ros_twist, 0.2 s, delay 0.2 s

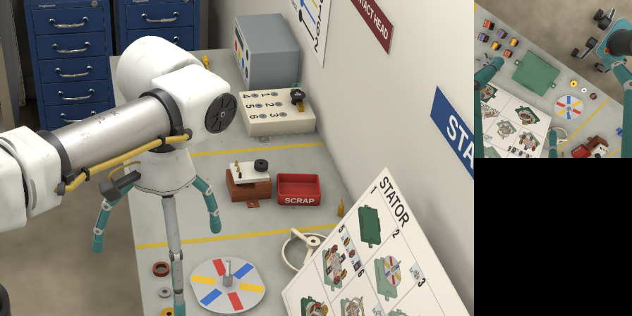R 324 -398 256, 0 0 -100, 0 100 0, 175, tips 0 -96 200, 83 48 200, -83 48 200. Base. Camera 183 -1158 1018, 24 76 -60, 96 -27 4

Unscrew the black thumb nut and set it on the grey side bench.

twist: {linear: {x: 0.006, y: 0.009, z: 0.001}, angular: {x: 0.00, y: 0.00, z: 0.00}}
gripper: {position: 0.175}
thumb: {thumb_x: 0.000, thumb_y: 0.000, thumb_z: 0.000}
index: {index_x: 0.000, index_y: 0.000, index_z: 0.000}
middle: {middle_x: 0.000, middle_y: 0.000, middle_z: 0.000}
cmd_vel: {linear: {x: 0.022, y: 0.265}, angular: {z: 0.00}}
